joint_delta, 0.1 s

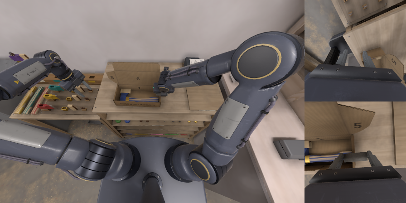R joints -29 33 -1 117 -59 32 76, 449 -54 112, 39 0 -92, 0 -100 0, 74. L joints 70 33 62 91 143 -77 -119, 414 399 153, -5 -24 -97, 89 -45 7, 47. Torso joints 576. Base. Head 1 60. Camera 39 3 693, 50 1 -86, 2 -100 0

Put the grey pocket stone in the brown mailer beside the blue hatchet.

R451577519414534547530492 B500500500
